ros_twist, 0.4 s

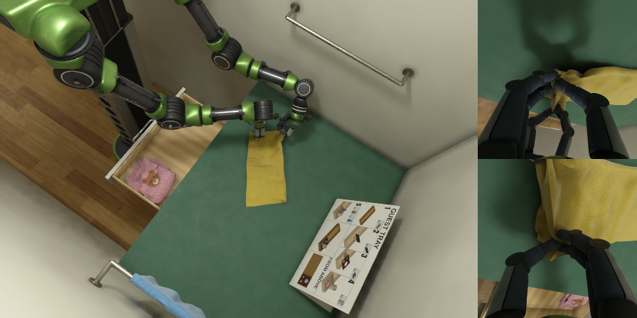R 553 101 854, 22 -19 -96, 60 -75 29, 0, tips 0 -5 141, 12 7 144, -12 7 144. L 637 173 858, -18 -26 -95, 63 -77 9, 0, tips 0 4 141, 12 -7 145, -12 -7 144. Base. Camera 685 -501 2170, -10 33 -94, 85 51 9

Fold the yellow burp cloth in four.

right_twist: {linear: {x: 0.031, y: -0.049, z: 0.074}, angular: {x: 0.03, y: -0.12, z: 0.03}}
right_gripper: {position: 0.000}
right_thumb: {thumb_x: 0.000, thumb_y: 0.000, thumb_z: 0.000}
right_index: {index_x: 0.000, index_y: 0.000, index_z: 0.000}
right_middle: {middle_x: 0.000, middle_y: 0.000, middle_z: 0.000}
left_twist: {linear: {x: 0.032, y: -0.053, z: 0.072}, angular: {x: -0.01, y: -0.16, z: 0.00}}
left_gripper: {position: 0.000}
left_thumb: {thumb_x: 0.000, thumb_y: 0.000, thumb_z: 0.000}
left_index: {index_x: 0.000, index_y: 0.000, index_z: 0.000}
left_middle: {middle_x: 0.000, middle_y: 0.000, middle_z: 0.000}
cmd_vel: {linear: {x: 0.000, y: 0.000}, angular: {z: 0.000}}
